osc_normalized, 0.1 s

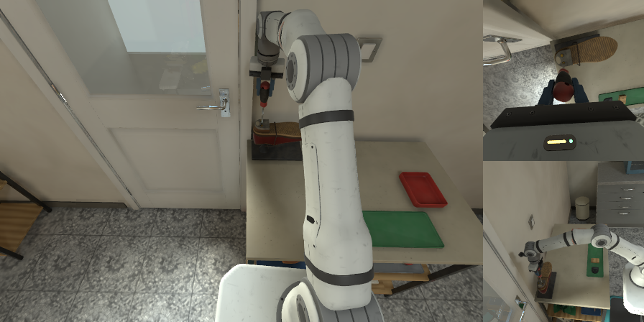R 720 130 346, 5 0 -100, -6 -100 0, 33. Base. Head 5 50. Camera -1 156 820, 64 5 -77, 8 -100 0

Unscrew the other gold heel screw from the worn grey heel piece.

[0.001, -0.004, 0.000, -0.012, -0.001, 0.355, 0.57, 0.000, 0.000, 0.000, 0.000, 0.000]
